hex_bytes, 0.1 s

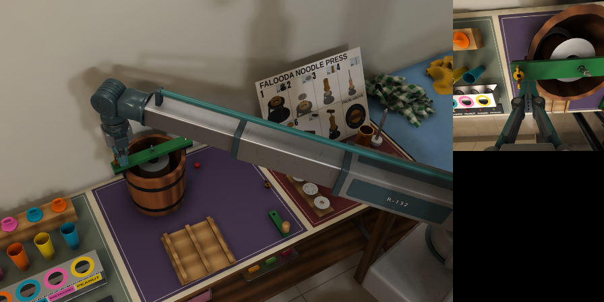R -274 999 893, 0 100 0, 89 0 46, 0. Base. Camera 1234, 1 73 68, 100 -1 0

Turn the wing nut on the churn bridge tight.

8477827FB7FC80478CFFF800800800
